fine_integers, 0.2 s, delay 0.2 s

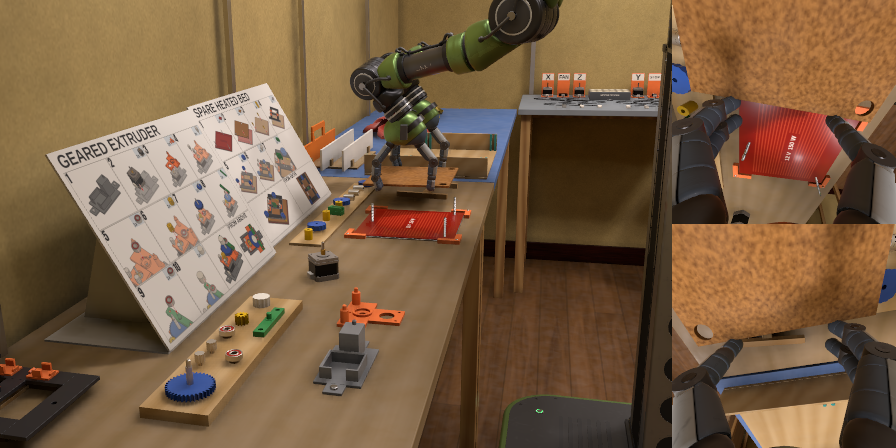R 464 -143 63, 1 0 -100, 100 -8 1, 93, tips 0 -56 145, 12 56 147, -12 54 147. L 460 70 63, 1 1 -100, -99 -11 -1, 94, tips 0 56 145, 12 -55 147, -12 -55 146. Base. Camera 155 1652 444, 27 -92 -28, -96 -27 -2
46420,-14326,6263,23001,21303,120,9334,0,-5553,14529,1151,5551,14734,-1151,5432,14691,46011,6957,6285,-23290,20836,40,9402,0,5639,14546,1151,-5473,14713,-1152,-5472,14649,0,0,0

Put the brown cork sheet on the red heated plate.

46283,-12763,6574,22990,21351,217,9715,0,-5952,14529,1151,5544,14637,-1152,5469,14687,45914,7010,6419,-23371,20936,-265,9472,0,5830,14564,1152,-5180,14677,-1152,-5459,14673,-2593,9686,51
